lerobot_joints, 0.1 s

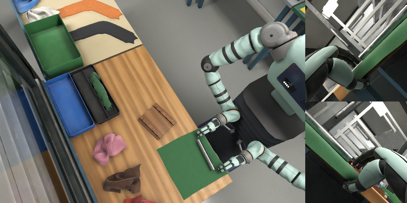R joints 40 27 -100 96 -12 -120 157, 396 -77 795, 77 -1 -64, 64 -1 77, 44, tips 13 10 105, 18 66 105, 3 66 105. L joints 22 34 -80 99 -39 -93 138, 398 113 793, 76 -1 -65, -65 1 -76, 43, tips 13 -12 105, 18 -67 105, 4 -67 105. Torso joints 292. Base. Camera 854 40 1938, -27 -31 -91, -86 49 8
{"right_j1.pos": 39.7, "right_j2.pos": 27.4, "right_j3.pos": -100.3, "right_j4.pos": 96.3, "right_j5.pos": -11.6, "right_j6.pos": -119.6, "right_j7.pos": 157.5, "right_grip.pos": 54, "right_thumb_x.pos": 12.7, "right_thumb_y.pos": 9.7, "right_thumb_z.pos": 104.7, "right_index_x.pos": 17.7, "right_index_y.pos": 65.9, "right_index_z.pos": 105.5, "right_middle_x.pos": 3.2, "right_middle_y.pos": 66.1, "right_middle_z.pos": 105.4, "left_j1.pos": 22.3, "left_j2.pos": 34.1, "left_j3.pos": -80.1, "left_j4.pos": 99.2, "left_j5.pos": -39.4, "left_j6.pos": -93.0, "left_j7.pos": 138.4, "left_grip.pos": 53, "left_thumb_x.pos": 13.0, "left_thumb_y.pos": -11.8, "left_thumb_z.pos": 104.7, "left_index_x.pos": 17.7, "left_index_y.pos": -66.9, "left_index_z.pos": 105.5, "left_middle_x.pos": 3.6, "left_middle_y.pos": -67.3, "left_middle_z.pos": 105.3, "t1.pos": 292.1, "forward.pos": 0.0, "left.pos": 0.0, "turn_left.pos": 0.0}

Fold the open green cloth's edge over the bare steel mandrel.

{"right_j1.pos": 38.5, "right_j2.pos": 27.8, "right_j3.pos": -98.9, "right_j4.pos": 97.0, "right_j5.pos": -13.6, "right_j6.pos": -118.5, "right_j7.pos": 155.7, "right_grip.pos": 46, "right_thumb_x.pos": 12.7, "right_thumb_y.pos": 13.6, "right_thumb_z.pos": 104.7, "right_index_x.pos": 17.7, "right_index_y.pos": 62.5, "right_index_z.pos": 105.5, "right_middle_x.pos": 3.2, "right_middle_y.pos": 62.7, "right_middle_z.pos": 105.4, "left_j1.pos": 22.1, "left_j2.pos": 34.3, "left_j3.pos": -80.1, "left_j4.pos": 100.1, "left_j5.pos": -39.4, "left_j6.pos": -93.4, "left_j7.pos": 138.0, "left_grip.pos": 28, "left_thumb_x.pos": 13.9, "left_thumb_y.pos": -27.9, "left_thumb_z.pos": 102.2, "left_index_x.pos": 17.7, "left_index_y.pos": -59.2, "left_index_z.pos": 104.4, "left_middle_x.pos": 3.6, "left_middle_y.pos": -64.3, "left_middle_z.pos": 104.4, "t1.pos": 291.8, "forward.pos": 0.0, "left.pos": 0.2, "turn_left.pos": 0.0}
